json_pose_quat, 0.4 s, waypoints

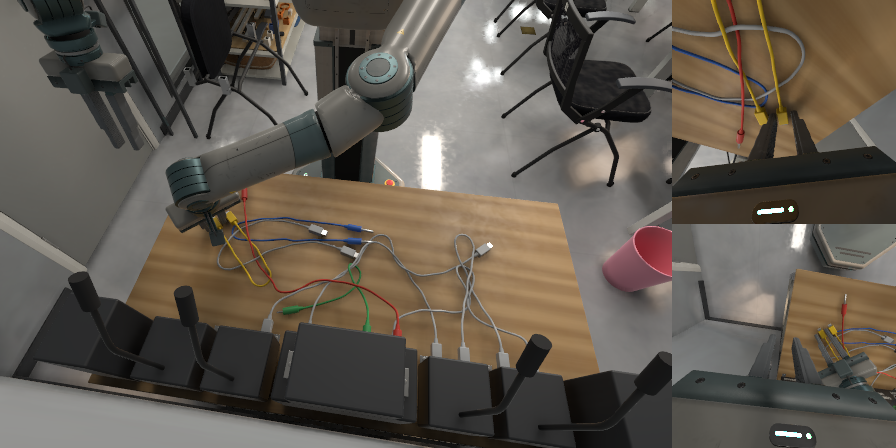R 497 -402 204, 17 0 -99, 0 100 0, 30. L 556 -260 20, -27 -25 -93, 69 -73 0, 27. Base. Camera 933 81 693, -52 -7 -85, -13 99 0
{"right": {"position": [0.497, -0.402, 0.204], "rotation": [0.085, 0.000, 0.996, 0.001], "gripper": 0.030}, "left": {"position": [0.556, -0.260, 0.020], "rotation": [0.069, 0.913, 0.362, -0.173], "gripper": 0.027}, "base": [0.000, 0.000, 0.000]}

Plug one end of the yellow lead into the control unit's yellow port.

{"left": {"position": [0.558, -0.258, 0.020], "gripper": 0.000}}
